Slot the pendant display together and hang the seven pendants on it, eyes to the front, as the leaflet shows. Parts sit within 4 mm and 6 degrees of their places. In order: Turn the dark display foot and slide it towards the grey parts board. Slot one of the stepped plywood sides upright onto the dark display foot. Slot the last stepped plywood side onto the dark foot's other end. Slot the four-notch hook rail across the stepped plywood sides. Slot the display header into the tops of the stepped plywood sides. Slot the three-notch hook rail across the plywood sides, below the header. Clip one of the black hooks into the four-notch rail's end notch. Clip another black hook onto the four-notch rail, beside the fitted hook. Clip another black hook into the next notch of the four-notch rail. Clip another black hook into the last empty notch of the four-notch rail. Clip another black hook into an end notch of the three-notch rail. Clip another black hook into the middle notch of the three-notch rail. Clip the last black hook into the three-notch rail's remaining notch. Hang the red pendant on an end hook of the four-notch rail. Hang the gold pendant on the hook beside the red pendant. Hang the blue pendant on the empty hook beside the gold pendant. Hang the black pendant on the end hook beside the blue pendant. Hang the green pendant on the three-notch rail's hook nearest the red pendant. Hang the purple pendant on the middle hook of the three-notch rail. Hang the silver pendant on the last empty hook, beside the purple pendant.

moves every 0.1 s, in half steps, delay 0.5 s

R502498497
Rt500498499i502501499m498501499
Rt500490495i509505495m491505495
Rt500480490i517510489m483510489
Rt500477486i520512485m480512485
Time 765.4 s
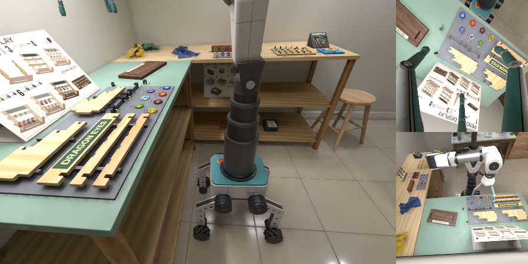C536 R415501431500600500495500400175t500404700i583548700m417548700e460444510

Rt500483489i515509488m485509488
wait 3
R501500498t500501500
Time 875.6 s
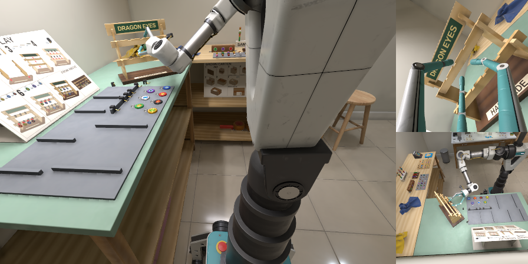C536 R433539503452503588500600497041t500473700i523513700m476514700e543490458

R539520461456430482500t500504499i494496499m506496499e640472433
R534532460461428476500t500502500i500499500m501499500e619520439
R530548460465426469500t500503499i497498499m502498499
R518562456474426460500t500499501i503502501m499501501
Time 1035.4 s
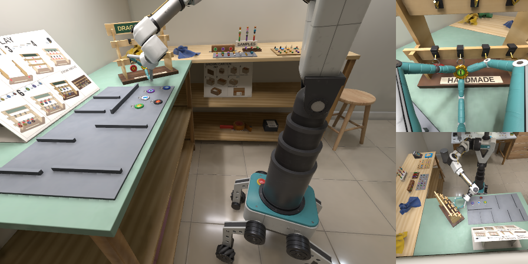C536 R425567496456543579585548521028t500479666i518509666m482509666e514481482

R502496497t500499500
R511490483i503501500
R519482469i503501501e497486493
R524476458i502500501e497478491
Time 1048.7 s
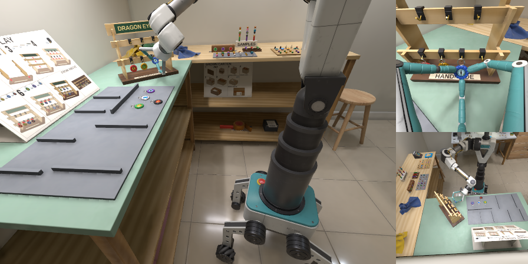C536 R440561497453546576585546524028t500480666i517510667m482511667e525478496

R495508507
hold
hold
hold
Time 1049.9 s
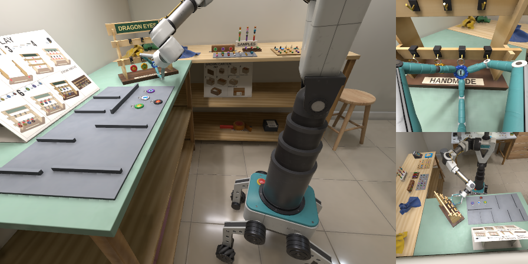C536 R437566502452539578583548528028t500479666i517510667m482510667e523482494

Rt500498500i504502500m497502500
R503496495i504503500
R511490483i504502501
R519482469i503502501e498484496
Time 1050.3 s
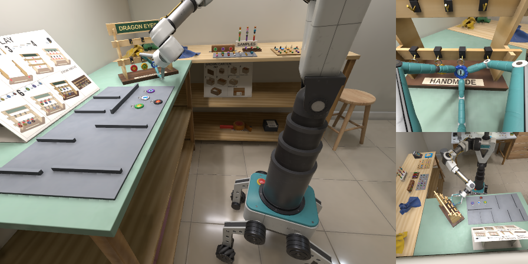C536 R437566502452539578583548528031t500477667i517510667m480510667e523482494

R524478458t500499500
R524476458m499501500
R519484469
Rt500499501
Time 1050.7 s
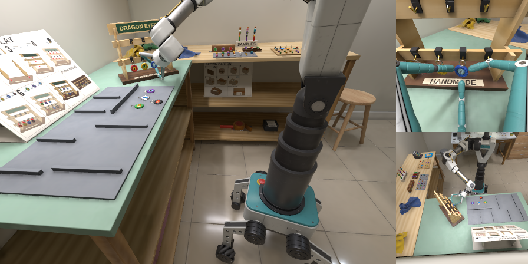C536 R437565502452539578583548528038t500475667i522513667m477512667e523482494

R506494492
hold
hold
hold
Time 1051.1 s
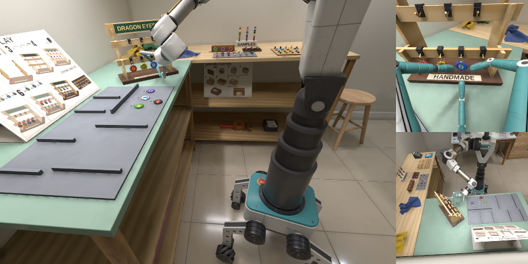C536 R440562496451539578583548528040t500474667i523513667m477513667e523479493

hold
hold
hold
hold
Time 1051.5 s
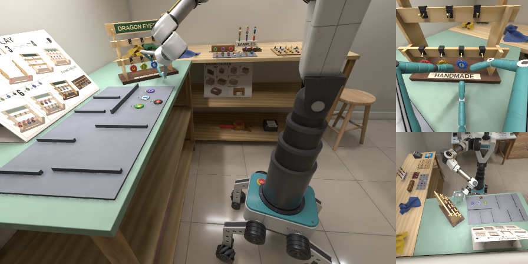C536 R441562496451539578583548528041t500473668i523513667m477513667e522479493

hold
hold
hold
hold
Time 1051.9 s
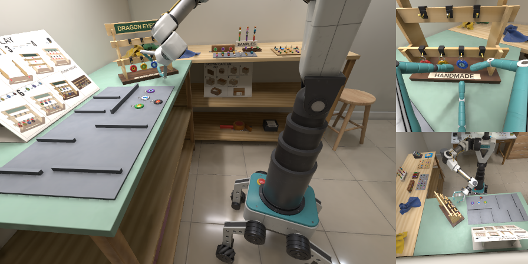C536 R441562496451539578583548528041t500473668i523513667m477513667e522479493

hold
hold
hold
R494508508499496497500t500503500i498499500m502499500
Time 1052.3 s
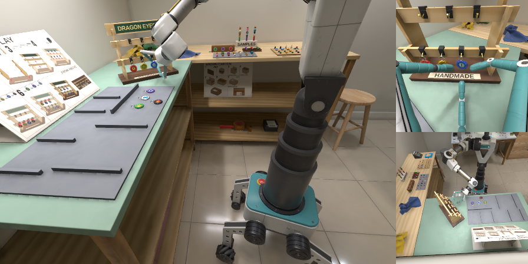C536 R441562496451539578583548528041t500473668i523513667m477513667e522479493

R488518518498494496500t500508500i493496500m507496500
R483526525497492493500t500512500i490494500m510495500
R483526525497492493500t500501500i499500500m501500500
R489518517t500504498i496497498m504498498
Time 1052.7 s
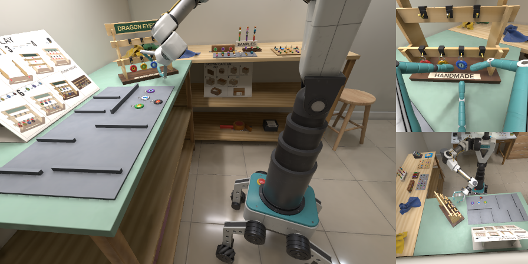C536 R441562496451539578583548528041t500473668i523513667m477513667e522479493

R493510510t500503500i498499500m502499500
R494502508498498499500m503498501
R492500512t500499501i501501501m499500501
R491498513t500504497i494497497m505497497
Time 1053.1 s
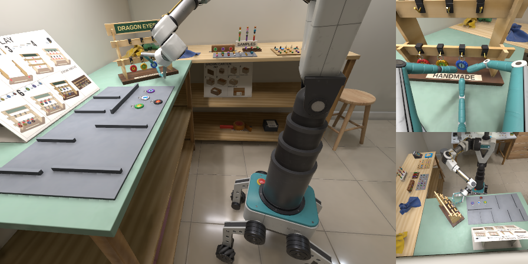C536 R438566499450541576584546530023t500483668i516509667m484509667e524480495

R491498513t500501500i498499500m502499500
R492496512t500503499i497498499m503498499
R494496508t500507497i494496497m507496497
R498496503t500499501i501500501m500500501
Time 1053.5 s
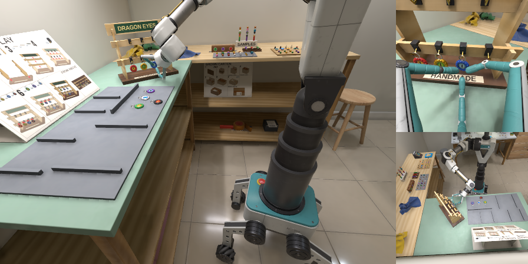C536 R437567501449543575584545531019t500485667i514508667m486508667e525481495

R502496494i503502503
R507496486
R513498477t500497500i504502501m497502501
R518498474t500492500i507504500m493504500
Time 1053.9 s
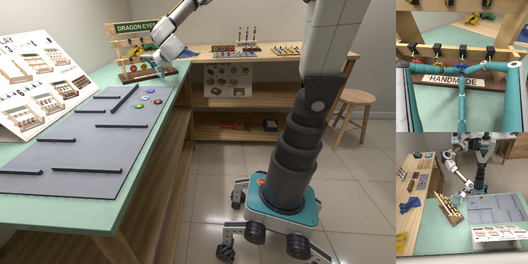C536 R436567503449543575584545531008t500490665i509505665m491505665e525481496

R519498472t500487500i511506500m489507500
R519496472t500488500i511506500m488507500
R518496474t500493500i507504500
R514496480m497502500
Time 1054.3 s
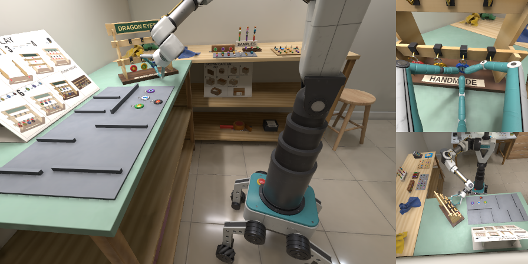C536 R436567502449543575584545531015t500486667i512507668m488507667e525481496

hold
hold
hold
hold
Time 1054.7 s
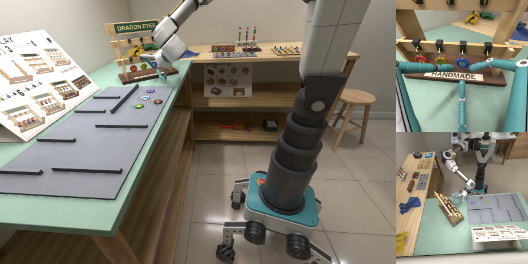C536 R439567498449543575584545531044t500471667i525514668m475514667e524481495

R497498505t500501500i498499500m501499500
R492498512t500507500i493496500m506496500
R489498517t500512500i489494500m510494500
R489498517t500512500i489494500m510494500
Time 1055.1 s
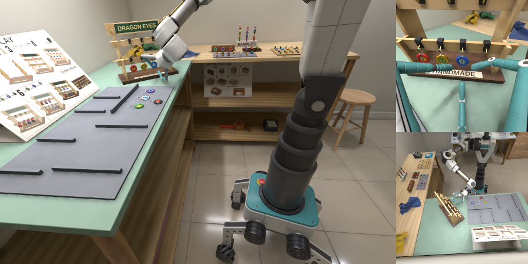C536 R440567497449543575584545531046t500471667i525514668m475515667e524481495

R492496512500498500500t500501499i498499499m502499499
R495496507t500505497i494496496m506496497
R494496508t500503500i498499500m503498500
R492496512t500504499i495497499m504498499
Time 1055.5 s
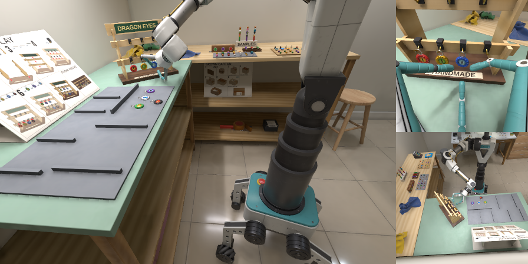C536 R439567498449543575584545531031t500479667i519511668m480511667e524481495

R488498514t500507497i491495496m508496496
R489498512t500500501i499500500m501500500
R490498510i504503503m498501503
R494496508t500496503
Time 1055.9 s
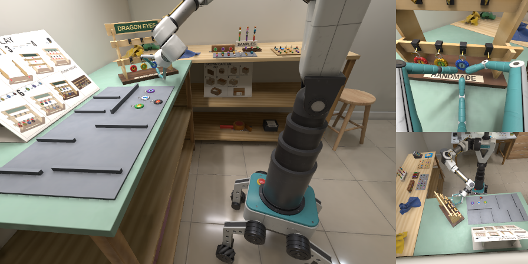C536 R437567500449543574584545532014t500486666i511506665m488507666e525481496

R499496502
R503496495
R509496487
R515496479t500497500i503501500m497502500
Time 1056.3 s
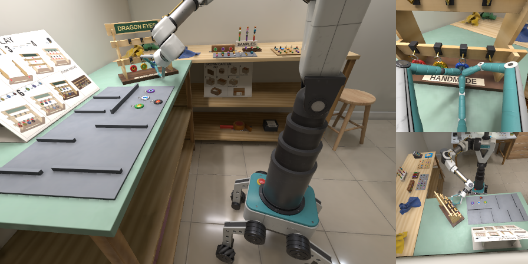C536 R436567503449543574584545532010t500487666i509505666m490506666e525481496

R518496474t500492500i508504500m492504500e495496494
R517498471t500487500i512506500m488507500
R517498471t500488500i511506500m489506500
R518498474
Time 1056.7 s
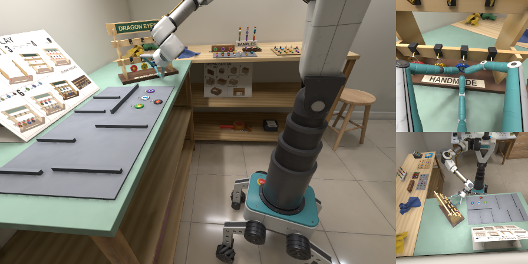C536 R436567503449543574584545532014t500486667i511507667m489507667e525481497

R515498481
hold
hold
hold
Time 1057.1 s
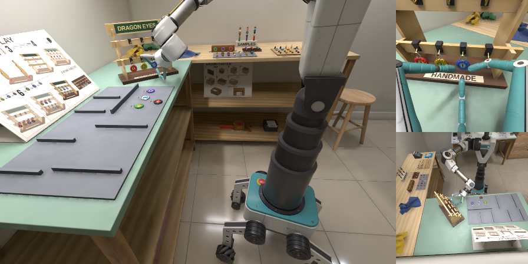C536 R438567499449543574583545532041t500473667i523513668m477513668e525480495

hold
R502490482496500495500
R505484465492498487500
R507476437484494474500
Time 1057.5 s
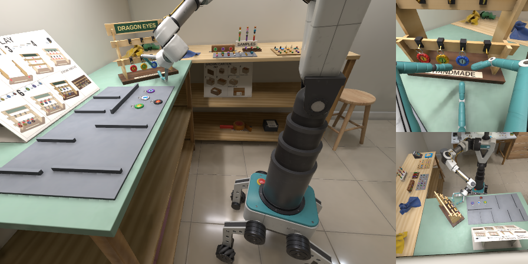C536 R440567497449543574584545532046t500470667i526514667m474515668e524480495

R513476410476492464500
R518480377469486453500
R522486348463480444500
R526496327458472437500e481486475
R528502316453466437500
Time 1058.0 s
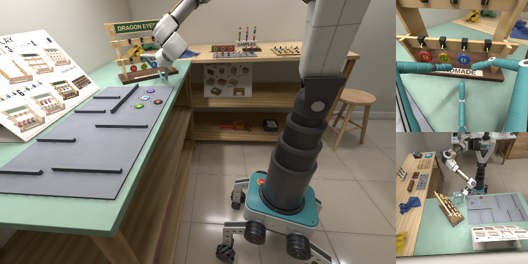C536 R440566493451548572586541531046t500470667i526514667m474515668e524478495

R530508314451460437500
R531512316447458440500
R531516327448456445500
R530516342449456451500
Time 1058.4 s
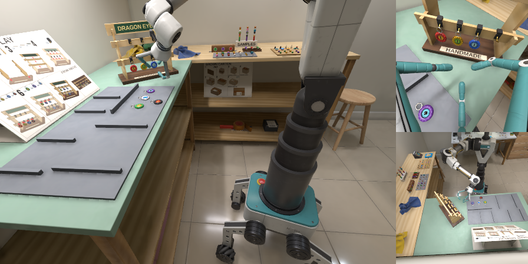C536 R444566471462572558592522533046t500470667i526515667m474515668e522474492

R526514365455460460500
R522512389461466469500
R517508418470474477500
R513506441477482484500
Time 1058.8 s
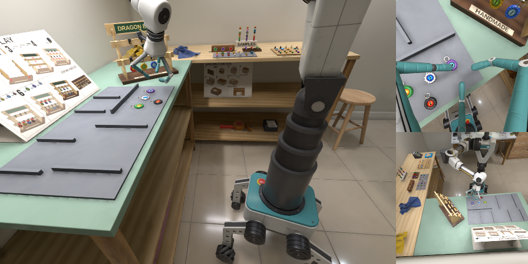C536 R450570441480593530587503549046t500470667i526515667m474515668e518478487

R509502465487490491500
hold
hold
hold
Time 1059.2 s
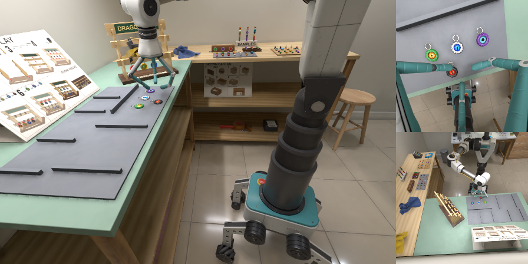C536 R455572421496600506576499565046t500470667i526515667m474515668e515485483

hold
hold
hold
hold
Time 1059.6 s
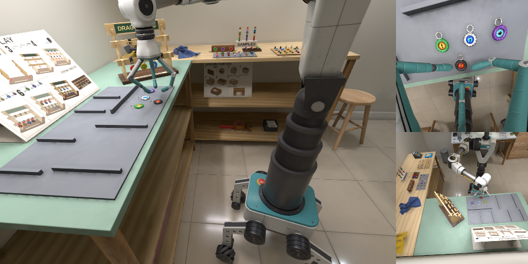C536 R456573416500600500573500569046t500470667i526515667m474515668e514488483

hold
R499512497500496500500
R501528496500492500500
R501544496500488500500
R501552496500486500500
R501546496
R501538496500492500500
R501530496
R501522496
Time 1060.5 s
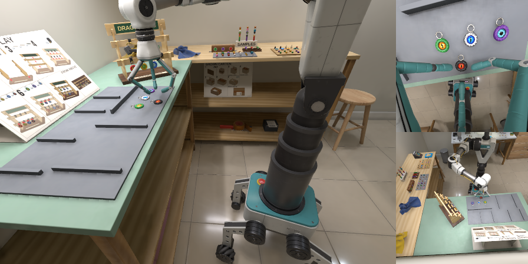C536 R456575416500600500571500570046t500470667i526515667m474515668e514490482

R502514497
hold
R501502498
Rt500503500i497499500m503499500
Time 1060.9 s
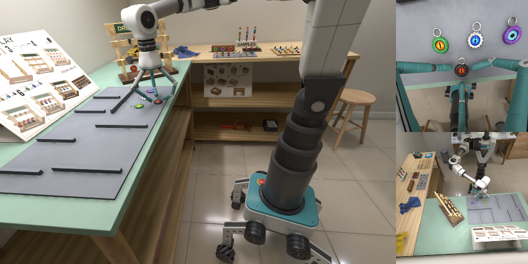C536 R456583416500600500567500574046t500470667i526515667m474515668e514493482

Rt500508500i493496500m507496500
Rt500504500i497499500m502499500
Rt500506497i492495496m508495496
Rt500515492i482490490m518490490
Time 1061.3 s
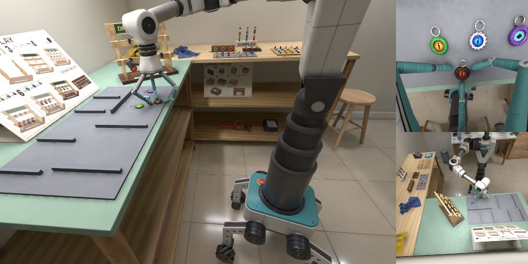C536 R456585416500600500567500575046t500470667i526515667m474515668e514494481

Rt500522487i475486484m525485484
Rt500516491i479489488m521488488
R501494498t500517491i478488488m522487488
R501488498m523487487
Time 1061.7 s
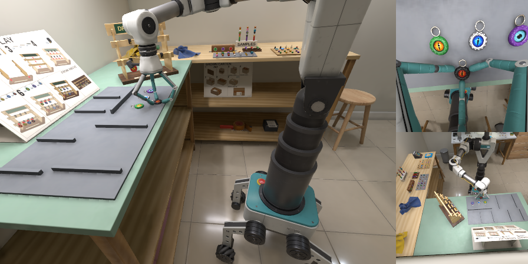C536 R456585416500600500567500575035t500476667i521512667m479512667e514495482

R502470497t500518490i477487486m523487486
R502452497m524486485
R501444496t500519489i476486484m525486484
R499448497
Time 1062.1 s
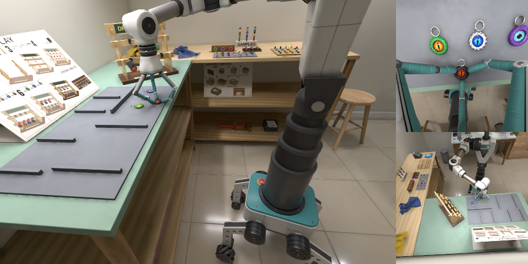C536 R456585416500600500567500575028t500480664i518510665m482511665e514495482

R501464498
R501480498
hold
hold
